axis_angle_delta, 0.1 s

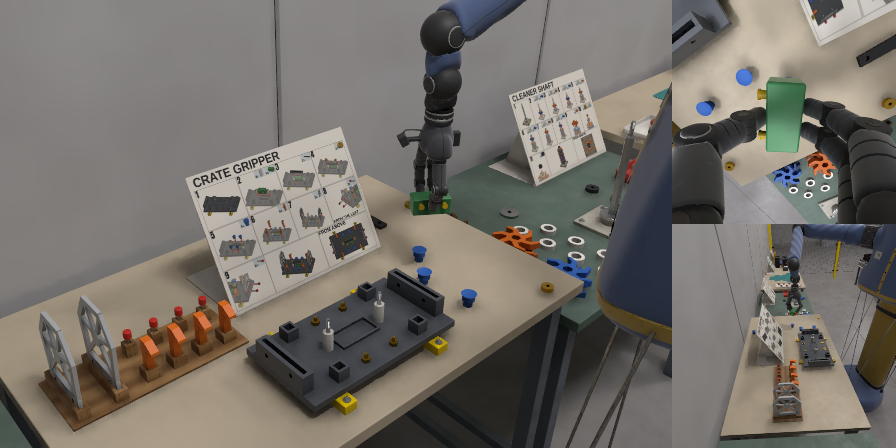R 621 -323 176, 2 -2 -100, 65 -76 3, 35, tips 0 -29 176, 15 28 178, -15 28 178. Base. Camera 36 977 919, 47 -73 -50, -84 -54 1

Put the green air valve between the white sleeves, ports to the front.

position: -2.3 6.1 0.9; rotation: 0.06 0.11 0.99 6.8; gripper: 2.0; thumb: 0.0 1.1 -0.3; index: 0.0 -0.8 -0.2; middle: 0.0 -0.9 -0.3
base: 0.0 0.0 0.0
